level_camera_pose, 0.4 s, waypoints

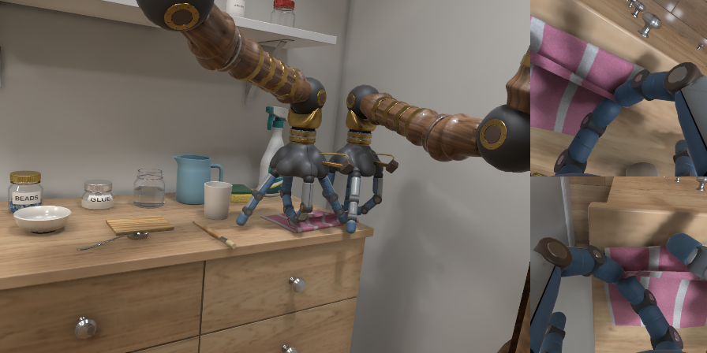R 239 274 1043, 0 100 0, -99 0 16, 0, tips 0 -9 163, 116 0 177, 0 10 162, -115 0 177. L 89 273 944, -1 100 0, 31 0 -95, 0, tips 0 8 163, 129 0 171, 0 -10 163, -123 0 174. Camera 295, 2 18 98, 100 -9 0
R560568511500600500401500516000t500500500i500500500m500500500r500500500 L522568486499600500531500405000t500500500i500500500m500500500r500500500

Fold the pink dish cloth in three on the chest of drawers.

R560569511500600500401500516000t500503496i507500496m500494495r492500496 L522569486500600500531500405000t500496496i504500497m500507494r495500496
